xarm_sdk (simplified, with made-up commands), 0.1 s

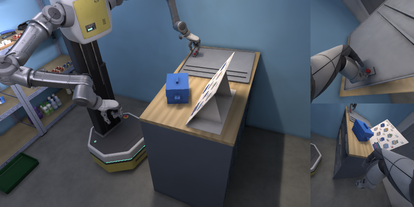R 550 -325 957, 0 0 -100, 34 94 0, 31, tips 13 18 134, 16 83 135, 7 47 80, -11 44 71. L 418 664 876, -7 12 -99, -87 -49 0, 13, tips 15 -30 134, 16 -72 135, 7 -47 80, -11 -43 71. Base. Camera 1301 -788 1700, -55 56 -62, 77 63 -11
right.set_servo_cartesian([550.1, -324.8, 957.5, -179.8, 0.1, 160.0])
right.set_gripper_position(254)
right.move_thumb(13.2, 18.0, 134.1)
right.move_index(16.4, 83.4, 135.0)
right.move_middle(6.9, 47.1, 79.9)
right.move_ring(-10.8, 43.5, 71.0)
left.set_servo_cartesian([418.1, 664.1, 876.5, 179.9, 7.7, -60.7])
left.set_gripper_position(106)
left.move_thumb(15.1, -30.0, 134.4)
left.move_index(16.3, -71.5, 135.4)
left.move_middle(7.2, -46.8, 80.3)
left.move_ring(-10.6, -43.1, 71.2)
base.move(0.0, 0.0, 0.0)

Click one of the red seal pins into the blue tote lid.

right.set_servo_cartesian([549.9, -325.0, 957.5, -179.9, 0.1, 160.0])
right.move_thumb(13.0, 17.9, 134.1)
right.move_middle(6.9, 47.2, 79.6)
right.move_ring(-10.8, 43.9, 70.8)
left.set_servo_cartesian([417.9, 663.9, 876.0, 180.0, 7.7, -60.7])
left.set_gripper_position(108)
left.move_thumb(15.0, -30.1, 134.4)
left.move_index(16.4, -70.7, 135.2)
left.move_middle(7.1, -46.9, 80.5)
left.move_ring(-10.6, -43.1, 71.3)
base.move(-0.2, -0.1, 0.0)
